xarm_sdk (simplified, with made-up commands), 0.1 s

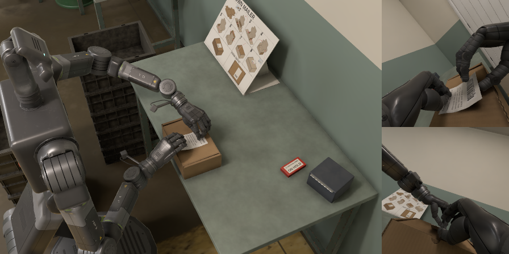R 424 0 110, 81 41 -42, 47 -3 88, 21, tips 16 29 124, 21 64 125, 4 65 125, -13 65 122, -27 68 109. L 516 -3 91, 17 -47 -86, -27 82 -50, 0, tips 14 -48 121, 23 -51 126, 4 -51 125, -13 -51 122, -28 -65 109. Base. Camera 72 -1004 1415, 25 60 -76, 91 -41 -3
right.set_servo_cartesian([423.6, 0.1, 109.6, 115.4, -12.5, 110.8])
right.set_gripper_position(186)
right.move_thumb(15.8, 28.7, 124.2)
right.move_index(21.3, 64.3, 125.3)
right.move_middle(4.4, 65.0, 124.9)
right.move_ring(-12.7, 65.1, 121.8)
right.move_little(-27.3, 67.5, 109.4)
left.set_servo_cartesian([515.5, -2.7, 90.8, -149.8, 0.5, -161.4])
left.set_gripper_position(0)
left.move_thumb(13.6, -48.1, 121.5)
left.move_index(22.5, -50.6, 125.6)
left.move_middle(4.1, -51.3, 125.1)
left.move_ring(-12.6, -50.7, 121.6)
left.move_little(-27.9, -65.5, 109.4)
base.move(0.0, 0.0, 0.0)

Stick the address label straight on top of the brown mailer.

right.set_servo_cartesian([410.5, 0.6, 110.0, 115.5, -12.5, 110.8])
right.set_gripper_position(187)
right.move_thumb(15.6, 28.9, 124.2)
right.move_index(21.3, 64.4, 125.3)
right.move_middle(4.4, 65.1, 124.9)
right.move_ring(-12.6, 64.4, 121.7)
right.move_little(-27.0, 67.1, 109.4)
left.set_servo_cartesian([514.9, -2.2, 85.5, -150.3, 0.2, -161.4])
left.move_thumb(17.0, -57.3, 117.7)
left.move_index(20.5, -41.1, 121.6)
left.move_middle(4.8, -45.6, 122.6)
left.move_ring(-12.6, -50.9, 121.7)
left.move_little(-27.9, -63.5, 109.4)
base.move(0.1, 0.0, 0.0)
